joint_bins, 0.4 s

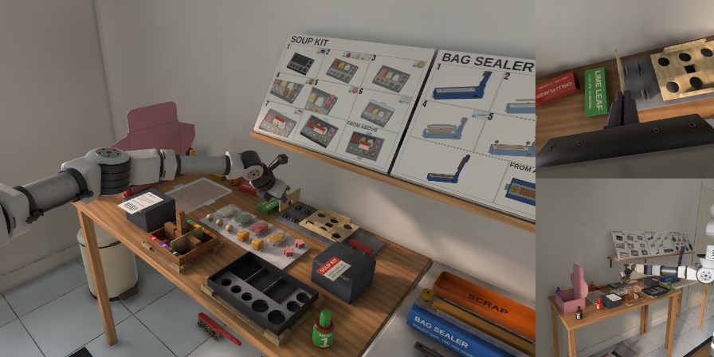R joints -9 86 99 49 110 42 145, 1038 -222 80, 64 -20 -74, -29 -96 2, 2. Torso joints 638. Base. Camera 68 -587 660, 82 35 -44, 41 -91 3

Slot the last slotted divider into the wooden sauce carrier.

71 148 132 215 146 137 92 0 128 128 128 128
